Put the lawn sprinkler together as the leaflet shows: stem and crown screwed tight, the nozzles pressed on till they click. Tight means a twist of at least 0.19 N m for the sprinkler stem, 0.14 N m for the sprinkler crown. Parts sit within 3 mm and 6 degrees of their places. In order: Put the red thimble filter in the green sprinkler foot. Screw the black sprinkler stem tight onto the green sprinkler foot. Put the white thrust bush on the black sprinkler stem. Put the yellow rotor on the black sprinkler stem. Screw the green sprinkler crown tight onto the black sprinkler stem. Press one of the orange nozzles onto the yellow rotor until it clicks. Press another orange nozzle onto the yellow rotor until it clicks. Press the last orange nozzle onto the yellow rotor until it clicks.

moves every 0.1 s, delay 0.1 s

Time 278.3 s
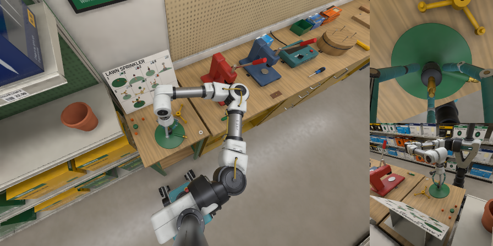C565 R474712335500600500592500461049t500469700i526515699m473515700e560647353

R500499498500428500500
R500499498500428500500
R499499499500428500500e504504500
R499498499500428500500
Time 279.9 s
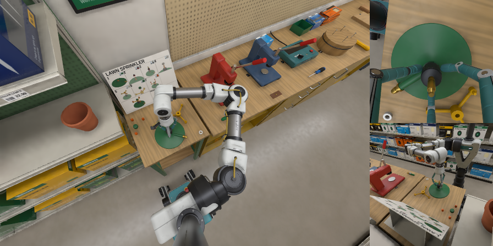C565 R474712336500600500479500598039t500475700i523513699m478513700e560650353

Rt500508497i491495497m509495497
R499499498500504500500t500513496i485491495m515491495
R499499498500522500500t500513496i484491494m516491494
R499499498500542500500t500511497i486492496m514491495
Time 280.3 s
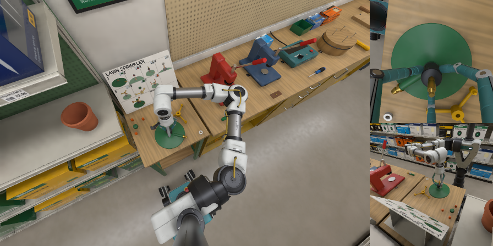C565 R474712336500600500481500598032t500478699i520511699m481512699e560650353

R499499499500559500500i487493496
R499499499500567500500i486493496
R499499499500570500500e503496499
R499499499500572500500
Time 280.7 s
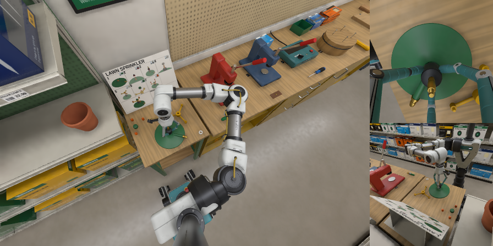C565 R474712336500600500539500592032t500478699i520511699m481511699e560650353

R499498499500572500500
R500499499500572500500
R500499499500572499500
R500499498500572499500e503495499
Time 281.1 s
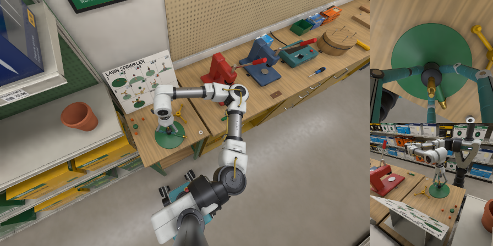C565 R474712335500600500592501539032t500478699i520511699m481511699e560649353

R500499498500572499500
R500499498501572500500
R500499498501572500500
R500499499500572500500
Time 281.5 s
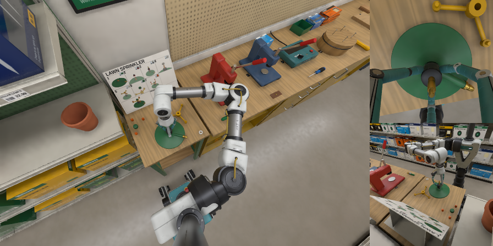C565 R474712336500600500593500464032t500478699i520511699m481511699e560647353

R500499499500572500500e504496499
R500499499500573500500
R500499498500573500500
R500499498500572500500
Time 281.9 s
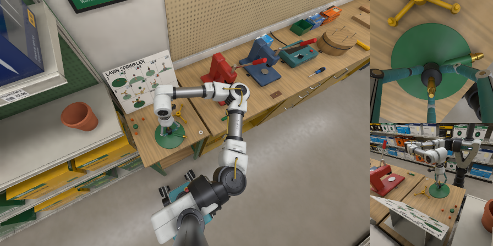C565 R474712336500600500542500409032t500478699i520511699m481511699e561646353

R500499498500572500500e503496499
R500499498500572500500
R499498498500572500500
R499499498500572500500
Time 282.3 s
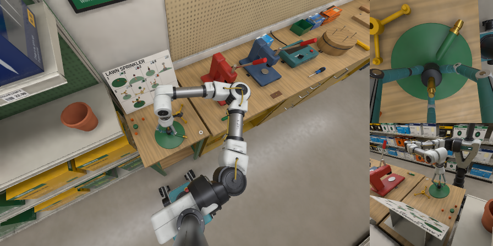C565 R474712335500600500467500406032t500478699i520511699m481511699e561645352

R499499498500572500500e503495499
R499499498500569500500
R500498498500551500500
R500498498500530500500
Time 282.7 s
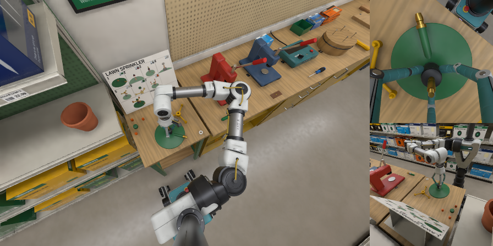C565 R474712335500600500411500454032t500478699i520511699m480511699e561643352

Ri486492495m514490495
Ri487493496m513491496
hold
hold
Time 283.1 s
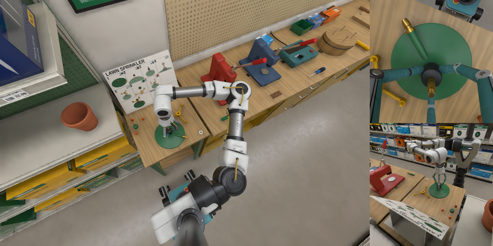C565 R474712335500600500405500470032t500478699i519511699m480511699e561643352

Rt500508498i490494497m510493496
R499499499t500503499i497498499m504498499
Rt500499500i501500500m499500500
R499499499500496500500t500499500i501501500m499501500
R499499498500477500500t500498500i501501500m498501500
R499499498500455500500t500498500i502501500m498501500
R500499499500437500500t500495500i505502500m495503500e504505500
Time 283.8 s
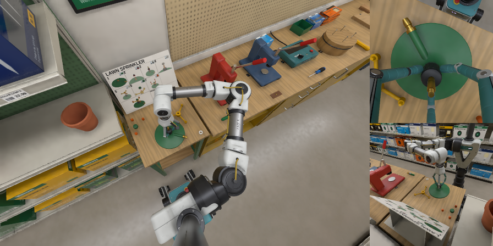C565 R474712335500600500406500465037t500475699i521513699m478512699e561643352

R500499499500428500500t500495500
R500499499500425500500i503502500
R499499498500424500500
R499499498500423500500e502504500
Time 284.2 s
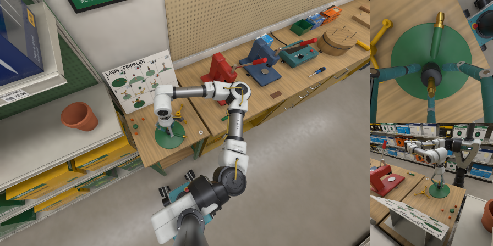C565 R474712335500600500451500413048t500470699i526515699m473515699e561644352

R499499498500423500500
R500498499501423500500
R500499499501423500500
R500499499500423500500
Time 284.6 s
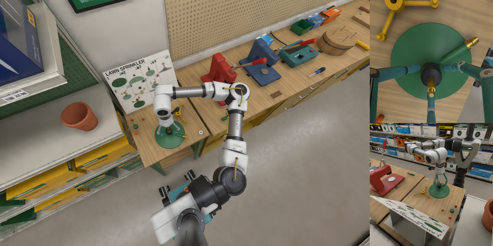C565 R474712335500600500530500405048t500470699i526515699m473515699e561646353

R500499498500423500500e503505500
R499499499500423500500
R499499498500422500500
R499499499500422500500
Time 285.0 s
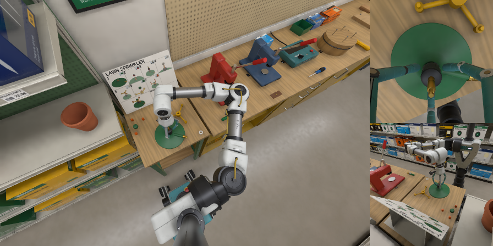C565 R474712335500600500591500458048t500470699i526515699m473515699e560647353

R500499499500422500500e502502499
R500499499500423500500
R500498498500423501500
R500499498500423500500
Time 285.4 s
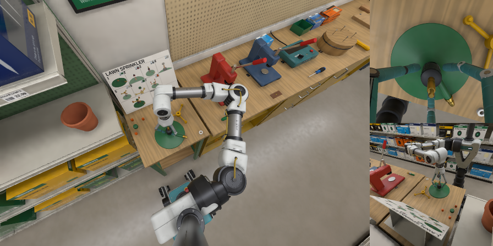C565 R474712336500600500592500538048t500470699i526515699m473515699e560648353

R500499499500423500500
R499499499500423500500
R499499498500423500500e503504500
R499499498500423500500
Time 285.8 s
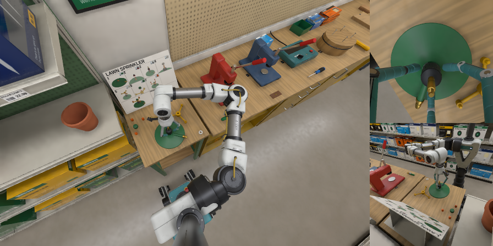C565 R474713336500600500535500594048t500470699i526515699m473515699e560650353

R500499498500426500500
R500499499500445500500
R500499499
R500499499500486500500
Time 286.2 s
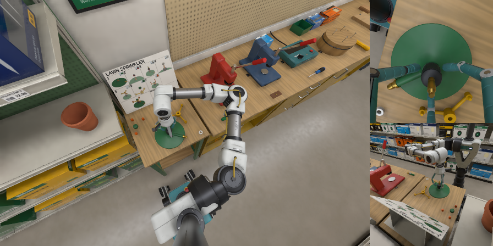C565 R474712336500600500459500591048t500470699i526515699m473515699e560651353

Rt500502500i498499500m503499500
Rt500504500i496498500m504498500
Rm504498500
Rt500504500i497498500m504498500
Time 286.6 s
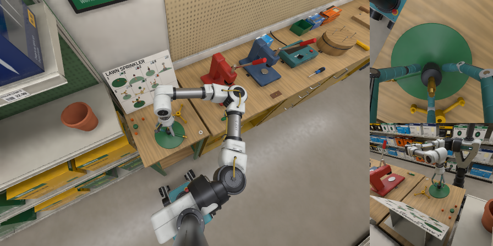C565 R474712336500600500448500586043t500472699i524514699m476514699e560651353

Rt500504500i497498500m504498500
Ri497498500
Rt500503499i494497498m506496498
Rt500510497i486491495m515491495
Rt500517495i478487492m523487491
Rt500517495i478487492m523487491
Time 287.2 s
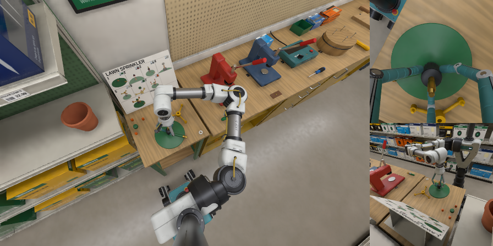C565 R474712336500600500449500586032t500478698i520512699m481511699e560651353

R499498498500503500500
R499498498500521500500
R499498498500541500500e502495499
R499498498500557500500
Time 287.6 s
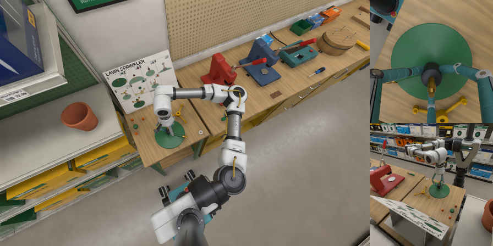C565 R474712336500600500457500591031t500478698i520511698m481511699e560651353

R499498498500565500500
R499498499500568500500
R499499499500570500500
R499499499501570500500
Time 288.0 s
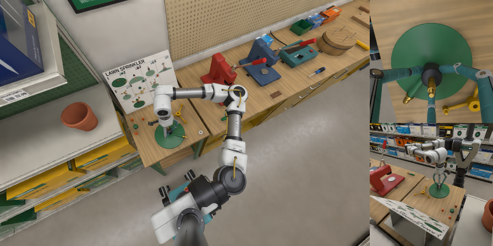C565 R474713335500600500523500597031t500478698i520511698m481511699e560650353

R499498499501571500500e502495499
R499498499501570500500
R499498499500570500500
R500498499500570500500
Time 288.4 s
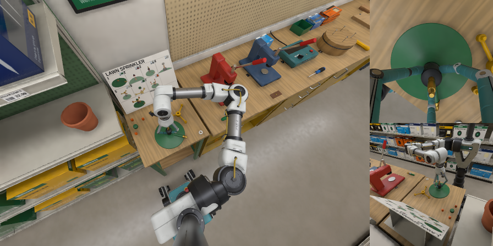C565 R474713336500600500583500555031t500478698i519511698m481511699e560649353

R500499499500570500500
R500499499500571500500e505497499
R500499499500571500500i477489492m522486491
R500498499500570500500
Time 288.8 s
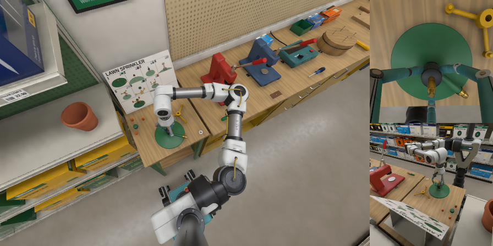C565 R474713336500600500599500483031t500478698i520511698m481511699e560648353

R500499498500570500500
R500499498500570500500e504496499
R500499498500570500500
R499498498500570499500
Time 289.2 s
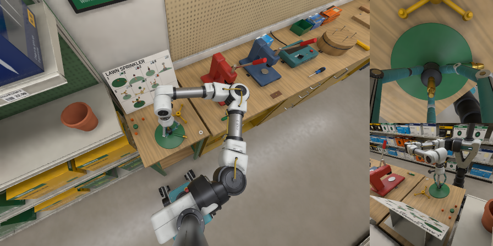C565 R474712335500600500561500421031t500478698i519511698m481511699e561647353

R499498498500569499500
R499498498500562500500
R500498498500553500500e505497499
R500498498500546500500
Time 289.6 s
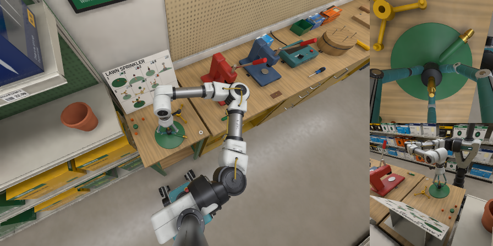C565 R474712335500600500495500400031t500478698i521510699m483512699e561646353

R501499498500543500500i475492492m519484492
R501499498500542500500i474493492m517482492
R501499498500542500500i473495492m515481493
R501498498500542500500t500515495i473497492m514480493e504497499
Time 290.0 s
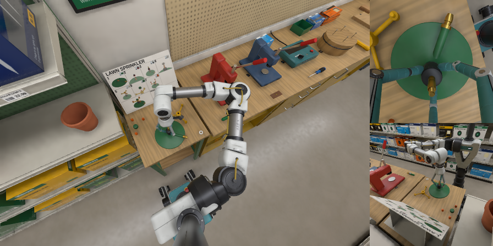C565 R474712335500600500451500413031t500478698i522507699m484514699e561645352

R501498498500540500500
R500498497500530500500i472501492m511476492
Ri474505493m511472492
Rt500514496i475509494m509471492
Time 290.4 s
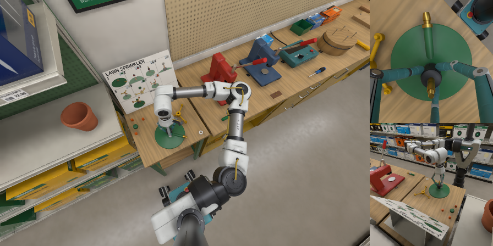C565 R475712335500600500422500437031t500479698i520503698m486518699e561644352

Rt501513496i476509494
Ri477509495m508472493
hold
Rt501510498i486501497m511484495
Rt500503499i494502499m502493499
Rt500499500i500501500m499500500
R499499499t500499500i500502500m498500500
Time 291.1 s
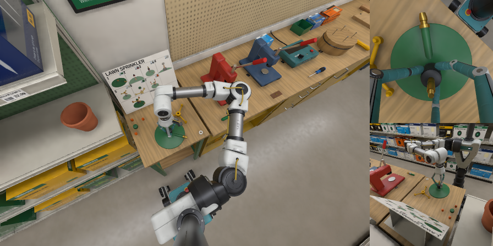C565 R474712335500600500420500440033t500477698i522501698m487519699e561643352

Rt500499500i500503500m497500500
Rt500498500i501503500m497500500
Rt500494500i504507500m493502500
Ri505510501m492499501
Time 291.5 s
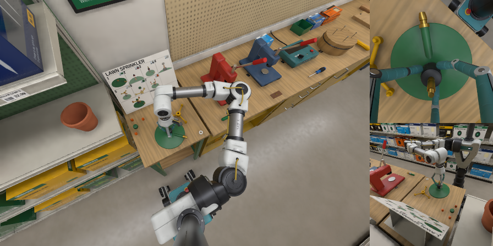C565 R474712335500600500419500441038t500474698i524504698m483519699e561643352

Rt500497501i503509501m493497501
Rt500499501i500505501m496496500
R500496499i499502500m498498500
R500482498
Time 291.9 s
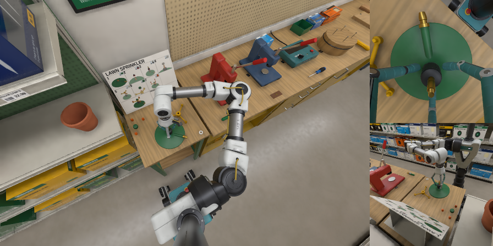C565 R474712335500600500419500441048t500470699i527514699m475516700e561643352

R500466499500499500500t500501500i498500500m501498500
R500448499500491500500i499501500m500499500
R503440498500482499500
R519447499500475499500i500500501e519481493
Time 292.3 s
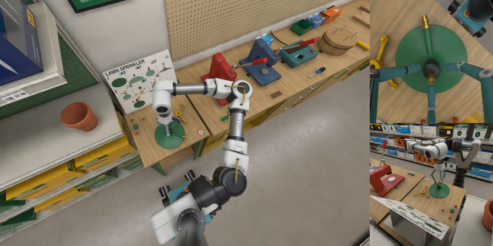C565 R474702335500600500422500438047t500470699i526515699m474515700e561640352

R538463500500472499500i499499500m501499500
R556483501500471500500t500505499i494496498m507496498
R565501502500471500500t500501500i499499500m501499500
R567514502500471500500
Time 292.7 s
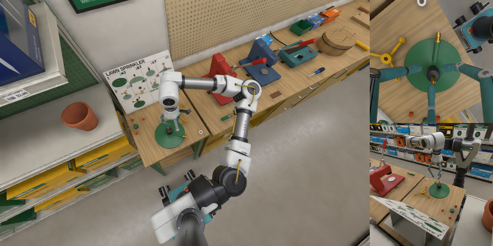C565 R486692337500600500443500418039t500473699i522513698m478513699e569637350

R566522502500471499500t500499501i502501501m498501501
R564528501500471499500
R561532501500470499500
R558538501500470499500
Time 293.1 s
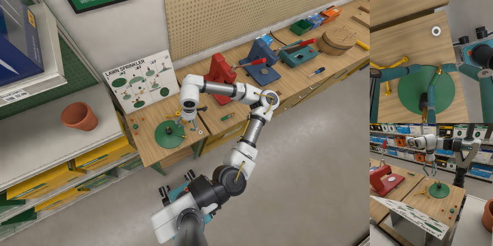C565 R506699337499600500472500404043t500472700i524514700m476514700e590644341

R553543501500470499500
R542545500500470499500
R530543500500472500500
R517531499501479500500
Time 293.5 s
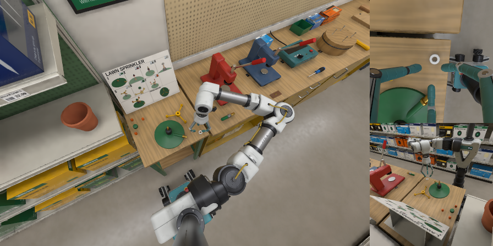C565 R521712338500600500503500400043t500472700i524514700m476514700e607651329

hold
hold
hold
hold
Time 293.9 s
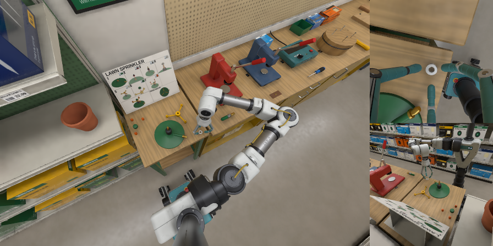C565 R524718338500600500518500402043t500472700i524514700m476514700e611653324

hold
R500508499
R500516499
R500521499
R499519499500500500500
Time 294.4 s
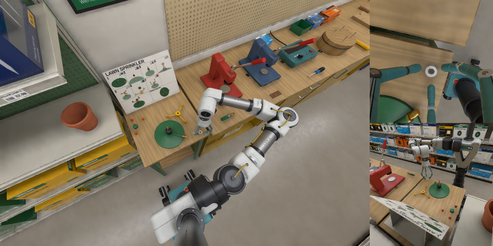C565 R525722338500600500518500402043t500472700i524514700m476514700e612654324

R499513498
hold
hold
Rt500503500i497499500m502499500
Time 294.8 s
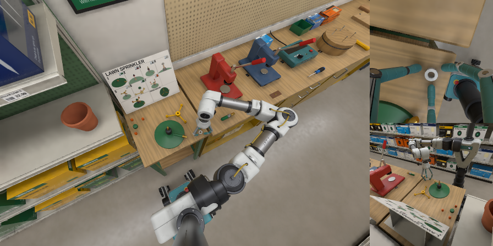C565 R524725338500600500518500402043t500472700i524514699m477513699e612655324

Rt500509500i493496500m507496500
Rt500512500i490494500m510495500
R500501499t500503499i496498499m504498499
Rt500508497i491495497m509495497
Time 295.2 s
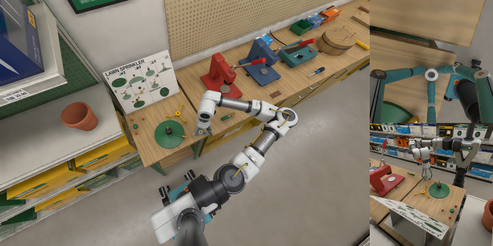C565 R524725339500600500518500402025t500481700i517510699m484510699e612655324

R500500499t500509498i489494497m511494497
R500498499
R500494499
R500489499t500507498m509494497
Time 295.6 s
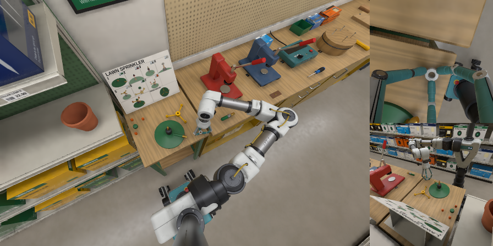C565 R525725338500600500518500402021t500483699i515509699m486509699e612655324

R500480498
R499475498
R499479498
hold
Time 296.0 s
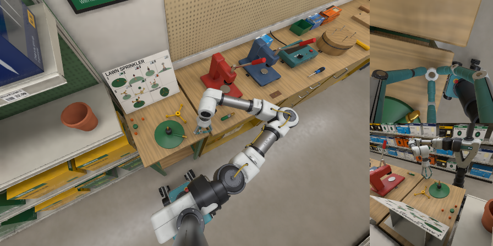C565 R525720338500600500518500402021t500483699i515509699m486509699e612654324

R499494499
hold
hold
hold
R499480498500490500500
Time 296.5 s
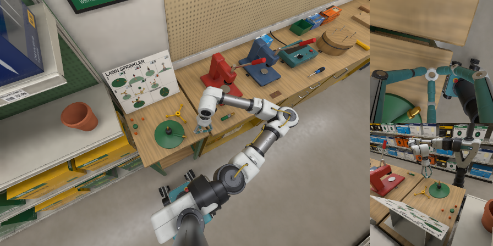C565 R525718338500600500518500402021t500483699i515509699m486509699e611654324

R495463498500479500500e497491504
R481449498500471500500e481485518
R465446496500467499500e465481532
R449452496500466499500e451478541
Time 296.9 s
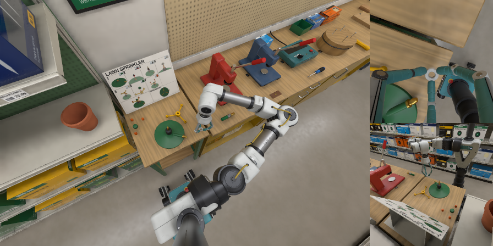C565 R523710338500600500533500406021t500483699i515509699m486509699e609651326

R438459495500465499500
R431468494500465500500
R427475493500466500500
R424481493500466500500
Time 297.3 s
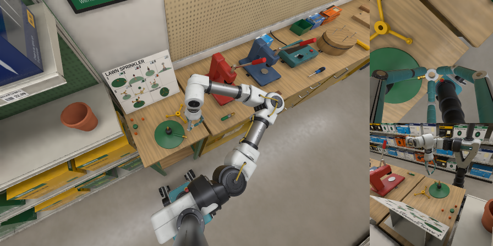C565 R506696337501600500565500424021t500483699i515509699m486508699e591644340

R424487493500466501500i491493497m510495497
R430496493500466501500
R441503494500467501500
R460505496500476501500e466500508
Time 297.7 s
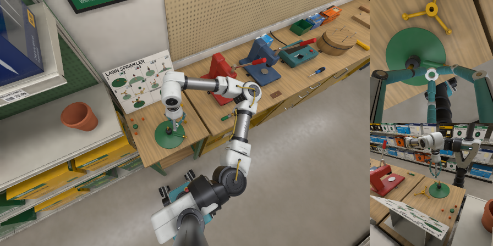C565 R484692336501600500588499453021t500483699i515509699m486509699e568640350

hold
R492501498
hold
hold
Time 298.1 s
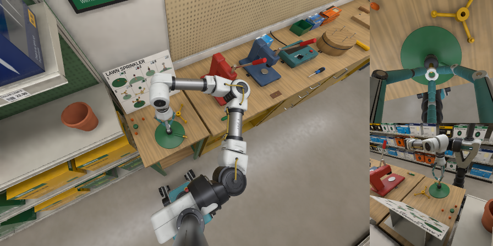C565 R474694336501600500596499472021t500483699i516508699m486509699e559640353

hold
R499506498
R499513498
R499520498i490495497m508494497
